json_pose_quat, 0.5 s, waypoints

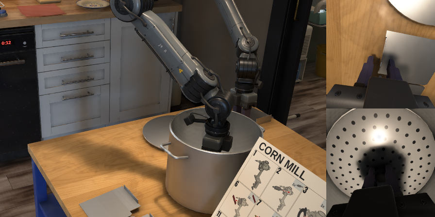R 476 -100 65, 1 -1 -100, 38 -92 1, 23. L 321 256 30, 9 -6 -99, -97 22 -10, 32. Base. Camera 1124 -1005 805, -61 65 -45, 70 71 6
{"right": {"position": [0.476, -0.100, 0.065], "rotation": [0.004, 0.981, 0.194, 0.002], "gripper": 0.023}, "left": {"position": [0.321, 0.256, 0.030], "rotation": [0.015, -0.624, 0.780, -0.051], "gripper": 0.032}, "base": [0.000, 0.000, 0.000]}

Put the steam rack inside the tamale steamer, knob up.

{"right": {"rotation": [0.005, 0.981, 0.194, 0.002], "gripper": 0.037}, "left": {"gripper": 0.000}}
